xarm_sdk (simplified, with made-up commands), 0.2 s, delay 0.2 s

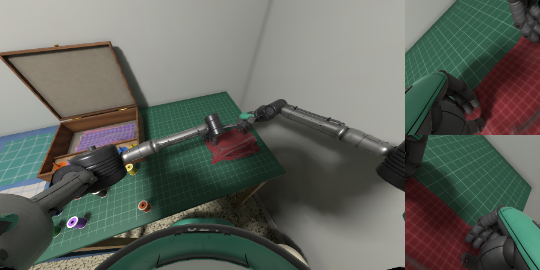R 550 -205 16, -10 -1 -99, 84 53 -9, 15, tips 15 32 124, 21 62 126, 4 62 125, -12 62 122, -27 64 109. L 483 -51 16, -12 -6 -99, -98 -14 12, 14, tips 15 -32 125, 21 -62 125, 4 -61 125, -13 -62 122, -27 -64 109. Base. Head 0 48. Camera 106 0 549, 62 0 -79, 0 -100 0
right.set_servo_cartesian([550.3, -205.4, 16.4, -174.7, -2.3, 121.8])
right.set_gripper_position(129)
right.move_thumb(15.2, 32.2, 124.1)
right.move_index(21.0, 62.1, 125.7)
right.move_middle(3.7, 61.6, 125.4)
right.move_ring(-12.4, 61.6, 122.1)
right.move_little(-27.4, 63.8, 109.2)
left.set_servo_cartesian([483.3, -51.0, 16.3, 172.9, -2.3, -81.8])
left.set_gripper_position(128)
left.move_thumb(15.1, -31.9, 124.8)
left.move_index(20.8, -62.2, 125.2)
left.move_middle(4.2, -60.6, 125.1)
left.move_ring(-12.8, -61.7, 122.0)
left.move_little(-27.4, -63.5, 108.9)
base.move(0.0, 0.0, 0.0)
head.move(0.0, 48.1)

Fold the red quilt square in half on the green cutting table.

right.set_servo_cartesian([566.2, -199.6, 14.5, -174.6, -2.3, 121.8])
right.set_gripper_position(168)
right.move_thumb(15.2, 31.9, 124.5)
right.move_index(21.1, 65.5, 126.7)
right.move_middle(3.4, 66.4, 127.1)
right.move_ring(-12.4, 61.7, 122.0)
right.move_little(-27.1, 64.1, 109.2)
left.set_servo_cartesian([499.6, -42.7, 13.7, 172.8, -2.1, -81.7])
left.set_gripper_position(168)
left.move_thumb(15.3, -32.1, 124.8)
left.move_index(21.8, -65.6, 127.3)
left.move_middle(4.1, -65.5, 127.1)
left.move_ring(-12.8, -61.8, 122.0)
left.move_little(-27.4, -63.6, 108.9)
base.move(0.0, -0.2, 0.0)
